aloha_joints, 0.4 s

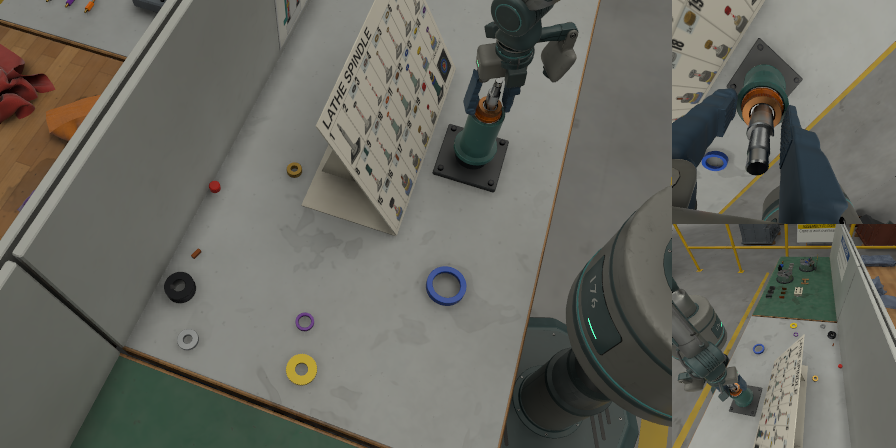R joints 56 42 114 -14 28 -139, 276 -413 192, -13 -1 -99, -99 -9 13, 56. Torso joints 344. Base. Camera 591 341 1116, 0 -46 -89, -100 -2 1
[0.975, 0.736, 1.982, -0.239, 0.497, -2.421, 0.62, 0.344, 0.000, 0.000, 0.000]

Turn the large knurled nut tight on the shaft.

[0.972, 0.736, 1.980, -0.237, 0.499, -2.407, 0.41, 0.344, 0.000, 0.000, 0.000]
